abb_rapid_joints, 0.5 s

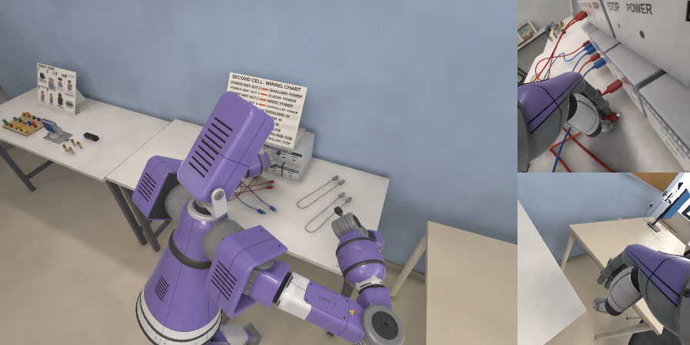R joints 82 71 -68 127 41 -88 94, 466 -307 192, 7 6 -100, 78 -62 2, 25, tips 15 27 124, 24 67 125, 7 66 125, -10 41 66. L joints 70 26 -47 54 14 -100 125, 561 369 15, 10 6 -99, 31 -95 -2, 7, tips 15 -36 125, 24 -58 126, 6 -59 125, -10 -40 62. Torso joints 468. Base. Camera -167 -482 1113, 48 54 -69, 73 -68 -3
T_ROB_R: MoveAbsJ [82.2,71.3,-67.8,126.7,41.0,-87.7,94.2], vmax, fine, tool0;
T_ROB_R: g_MoveTo 25.0;
T_ROB_R: Set_thumb [14.9,26.6,124.2];
T_ROB_R: Set_index [23.5,66.8,125.5];
T_ROB_R: Set_middle [6.6,66.4,125.0];
T_ROB_R: Set_ring [-9.9,40.5,65.8];
T_ROB_L: MoveAbsJ [69.7,26.2,-47.4,54.0,14.0,-100.2,124.9], vmax, fine, tool0;
T_ROB_L: g_MoveTo 7.5;
T_ROB_L: Set_thumb [14.8,-36.0,124.6];
T_ROB_L: Set_index [24.0,-57.8,126.0];
T_ROB_L: Set_middle [6.5,-59.1,125.1];
T_ROB_L: Set_ring [-10.0,-40.3,61.6];
Set_torso [468.1];
Set_base [0.0,0.0,0.0];

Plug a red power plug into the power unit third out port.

T_ROB_R: MoveAbsJ [82.2,71.3,-67.8,126.8,41.0,-87.7,94.2], vmax, fine, tool0;
T_ROB_R: g_MoveTo 25.7;
T_ROB_R: Set_thumb [15.1,26.1,124.2];
T_ROB_R: Set_index [23.6,66.3,125.5];
T_ROB_L: MoveAbsJ [68.8,30.7,-45.6,63.2,15.2,-106.0,123.8], vmax, fine, tool0;
T_ROB_L: g_MoveTo 0.0;
T_ROB_L: Set_thumb [16.8,-51.9,119.6];
T_ROB_L: Set_index [22.2,-48.8,123.0];
T_ROB_L: Set_middle [5.6,-52.1,122.1];
T_ROB_L: Set_ring [-9.9,-41.3,57.1];
Set_base [0.0,0.1,0.0];
